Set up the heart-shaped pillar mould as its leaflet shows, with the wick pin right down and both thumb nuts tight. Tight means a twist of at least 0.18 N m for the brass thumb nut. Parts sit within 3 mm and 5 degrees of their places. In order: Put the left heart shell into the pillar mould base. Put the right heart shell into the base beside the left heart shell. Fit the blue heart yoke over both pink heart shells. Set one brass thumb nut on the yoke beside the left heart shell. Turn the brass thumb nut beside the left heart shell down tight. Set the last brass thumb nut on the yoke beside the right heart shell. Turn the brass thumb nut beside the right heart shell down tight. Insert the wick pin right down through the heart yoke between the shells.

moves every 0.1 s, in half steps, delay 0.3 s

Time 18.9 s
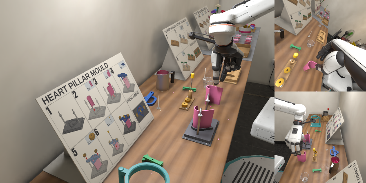C527 R587610491500600500557500582023t521544677i534588678m509589678r486557593l470555585e668512474

R500538502
R500544502
R500538500
R502528500
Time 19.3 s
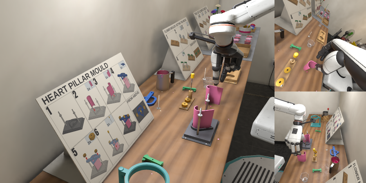C527 R586613491500600500557500582023t521544677i534588678m509589678r486557593l470555585e666512474

R501518502
R501508502
hold
R502498500
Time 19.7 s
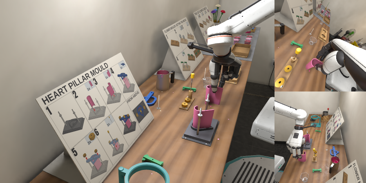C527 R586621491500600500557500582023t521544677i534588678m509589678r486557593l470555585e663512474

hold
Rt500504500i500496500m500497500
Rt500506500i500494500m500495500
Ri500494500m500495500
Rt500505500i500493500m500495500
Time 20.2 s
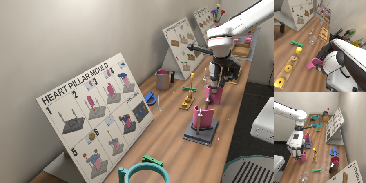C527 R586621491500600500557500582022t521545677i534588678m509588678r486557593l470555585e663512474

Rt500504500i500493500m500495500
Rt500504500i500493499m500495500
Rt500504500i500494499m500495500
Rt500504500m500495500
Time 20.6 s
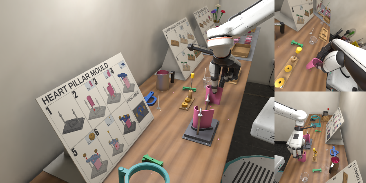C527 R586621491500600500557500582007t521552677i534579679m509581678r486557593l470555585e663512474

Rt500503499i499498499m500498499
Rt501513496i498495498m499495497r500500497l500500497
Rt502522492i497491496m499491495r500500496l501500496
Rt503524490i497489495m499490494r500500496l501501496
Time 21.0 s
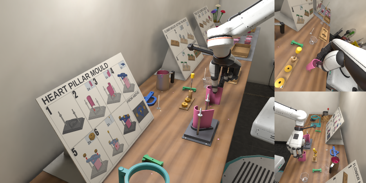C527 R586621491500600500557500582000t521554677i534574678m509577679r486557593l470555585e663512474

Rt503524491i497487495m499489494r500500496l501501496
Rt503523491r500500496
Rr500501496l501501497
Rm500489495r500501496l500501497
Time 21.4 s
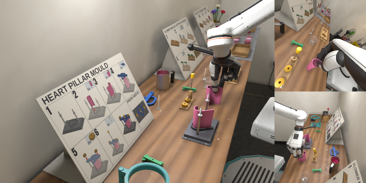C527 R586621491500600500557500582000t521557676i534574678m508576677r486557588l470556580e663512474

hold
Rr499501496l500501497
R502490500e500492500
R502476500e500476500
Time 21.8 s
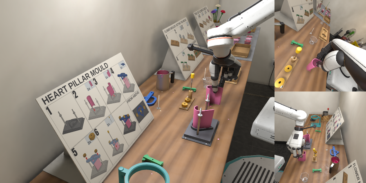C527 R586621491500600500557500582000t521556676i534574678m509576677r486558583l470558576e663512474

R502460500r500502498l500501498e500462500
R501448502e504456501
R501448502e504458501
R502454500e502460500
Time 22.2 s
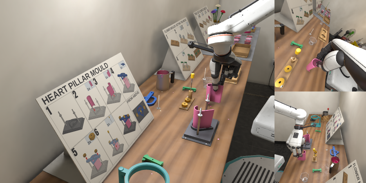C527 R586615491500600500557500582000t521556676i534574678m509576677r486560580l469559573e663507474

R500460500e498462500
R500462500e498460500
R501460502e498460500
R501466502e496460499
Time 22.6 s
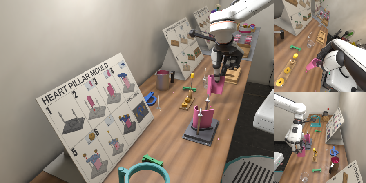C527 R586606491500600500557500582000t521556676i534574678m509576677r486560579l469559572e664498474

R502480500e494468499
R502494500
hold
hold
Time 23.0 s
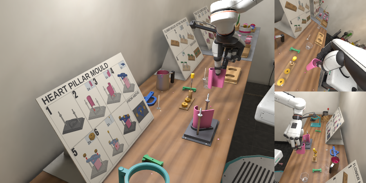C527 R586599491500600500557500582000t521556676i534574678m509576677r486560579l469559572e663490474

hold
hold
R499472496502502500500
R494444484502506500500
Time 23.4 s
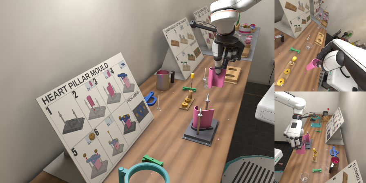C527 R586599491500600500557500582000t521556676i534574678m509576677r486560579l469559572e663490474

R480436454500514502500
R466444426500524500500
R458462403500532498500
R454482394498534500500
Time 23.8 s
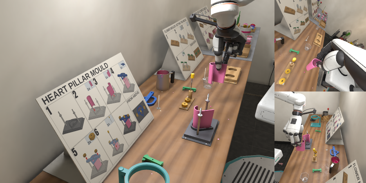C527 R583588484499600501564500577000t521556676i534574678m509576677r486560579l469559572e663490473

R453496388498534501500
R453502390498534501500
R454506392496534501500
R460510404496532501500
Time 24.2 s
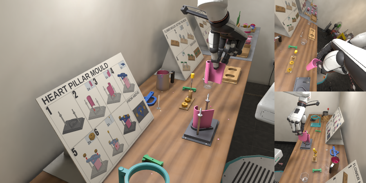C527 R574584464499600502579499561000t521556676i534574678m509576677r486560579l469559572e646494467

R473520434496522501500
R486530464496512501500
R495528486
R500518498
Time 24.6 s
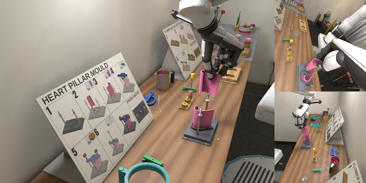C527 R565587445501600502591499542000t521556676i534574678m509576677r486560579l469559572e631501459

R502508500
R501502502
hold
R502498500
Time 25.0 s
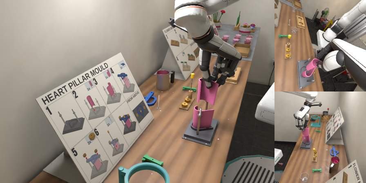C527 R564592443500600501592499540000t521556676i534574678m509576677r486560579l469559572e629502459

hold
hold
R503506503502506499500
R503518505505512497500
R503536505505512497500
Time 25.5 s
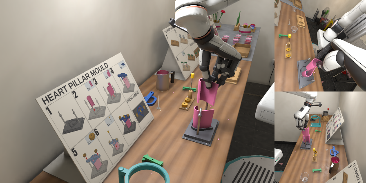C527 R564592443500600501592500540000t521556676i534574678m509576677r486560579l469559572e629502459

R503550505502508499500
R501558502
R502560500
R502556499
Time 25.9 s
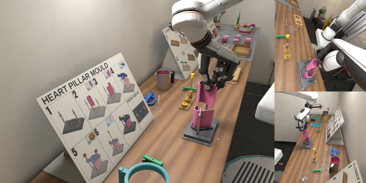C527 R564598443502600504594497533000t521556676i534574678m509576677r486560579l469559572e625505458

R500544498
R502532499
R502522500
R500518500
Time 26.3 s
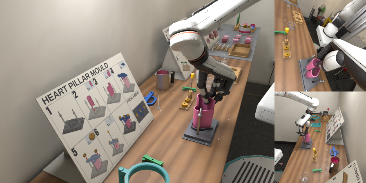C527 R564611443502600504595496532000t521556676i534574678m509576677r486560579l469559572e621508457

R500514500
hold
hold
R502498500
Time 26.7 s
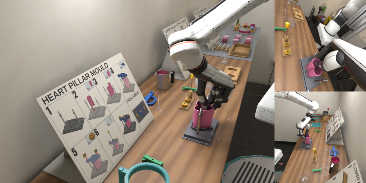C527 R564617443502600504595497532000t521556676i534574678m509576677r486560579l469559572e620509456

hold
Rt503518494i497490496m499492497r499501500
Rt501506498i499497499m500497499r500501500
Rt500499500i500501500m500501500r500499500
Rt500499500i500501500r500499500
Rt500499500i500502500m500502500
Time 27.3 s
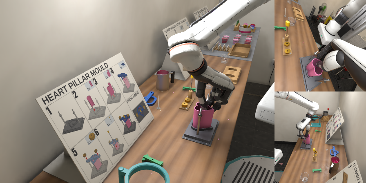C527 R564617443502600503595497532000t521556676i534574678m509576678r486560579l469559572e620509456

Rt500498500i500502500m500502500
Rt500495500i500507500m500506500r500500502l500499502
Rt500494500i500508500r500499502
Rt500497500m500504500r500498508l500499506
Rt500499500r500499506l502496506
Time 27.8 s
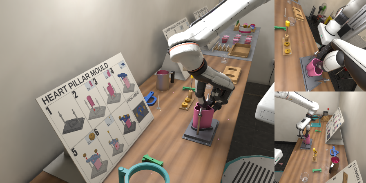C527 R564617443502600503595497532004t521553676i534577678m509579678r486560580l469559572e620509456

Rr500499504l501498507
Rr500500503l501499506
Rr500500503
Rr500500503
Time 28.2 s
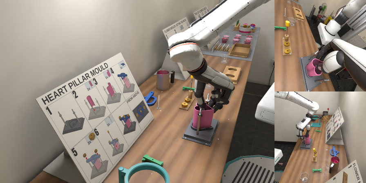C527 R564617443502600503595497532015t521549676i534584678m509584678r486558587l470556579e620509456

Rr500500503l500500501
R502496500r500500503
R502476500
R501452502
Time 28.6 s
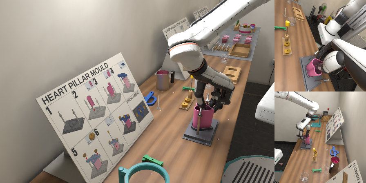C527 R564617443502600503595497532015t521548676i534584678m509584678r486557591l470556584e620509456

R504434507500494500500
R507430514500484500500
R514448526500466500500
R521476540500450498500
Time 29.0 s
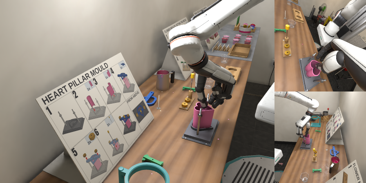C527 R564608443502600503594497534015t521549676i534584678m509584678r486558593l469556584e623506457

R526490547501442496500
R526496547501442496500
R524498547502442499500
R521498548502442499500
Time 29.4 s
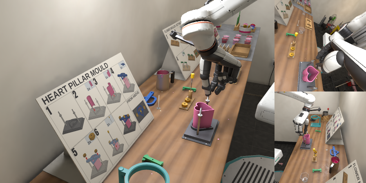C527 R568601451501600502577498563015t521549676i534584678m509584678r486558593l469556584e634500460

R517498547500442498500
R512498544500442498500
R505498540500442498500
R497500536500444500500
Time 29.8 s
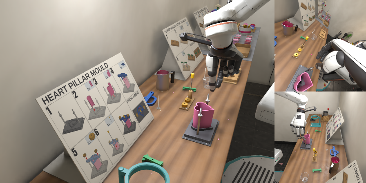C527 R572601461501600502543498590015t521549676i534584678m509584678r486558593l469556584e647494464

R488500532500442500500
R478498530502442500500
R469498527502442500500
R461500524500442500500
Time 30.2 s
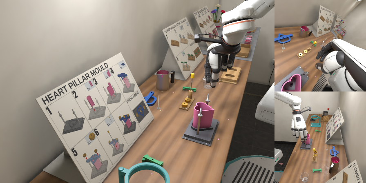C527 R571601468501600501500499600015t521549676i534584678m509584678r486558593l469556584e660490470

R457500523500442502500
R456498522500442502500
R456498520498442501500
R452498519498440501500
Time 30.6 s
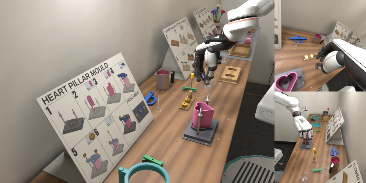C527 R563601474502600502457499590015t521549676i534584678m509584678r486558593l469556584e668490473

R454498522499442504500
R456498520499444504500
R460498519497448503500
R465498516497456503500
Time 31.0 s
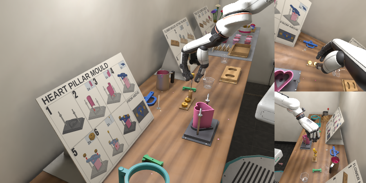C527 R553601478502600502423501563015t521549676i534584678m509584678r486558593l469556584e671489475

R468498515497460503500
R472498514499464504500
R476498515499470504500
R478498513497472503500
